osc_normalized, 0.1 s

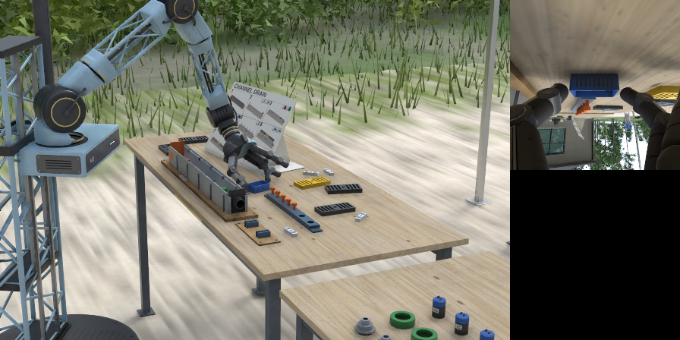R 624 314 35, 52 -47 -72, 70 71 5, 75, tips 0 -51 176, 30 121 161, 0 47 178, -30 124 158. Base. Camera 1034 -2410 925, -14 94 -30, 99 15 0

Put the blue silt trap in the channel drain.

[-0.001, 0.003, 0.034, 0.036, 0.043, 0.000, -0.12, 0.000, 0.010, 0.000, 0.000, 0.000, 0.000, 0.000, 0.000, 0.000, 0.000, 0.000, 0.000, 0.000, 0.000, 0.000]
